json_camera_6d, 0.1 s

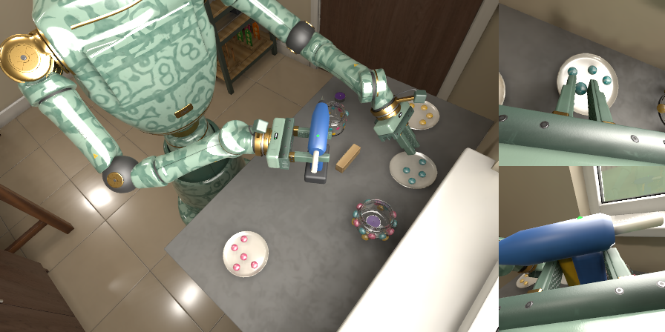R 166 -44 694, 97 9 -24, -20 85 -49, 50. L 436 -51 849, 64 71 29, -60 69 -40, 18. Base. Camera 1625, -16 -51 -84
{"right": {"position": [0.166, -0.044, 0.694], "rotation": [-0.159, -0.518, -0.840, -0.200, 0.850, -0.486], "gripper": 0.050}, "left": {"position": [0.436, -0.051, 0.849], "rotation": [0.490, -0.084, -0.868, -0.595, 0.695, -0.404], "gripper": 0.018}, "base": [0.000, 0.000, 0.000]}

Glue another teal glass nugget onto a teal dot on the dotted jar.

{"right": {"position": [0.165, -0.044, 0.694], "rotation": [-0.162, -0.517, -0.841, -0.200, 0.851, -0.485], "gripper": 0.048}, "left": {"position": [0.407, -0.079, 0.816], "rotation": [0.646, -0.208, -0.735, -0.519, 0.586, -0.622], "gripper": 0.015}, "base": [0.000, 0.000, 0.000]}
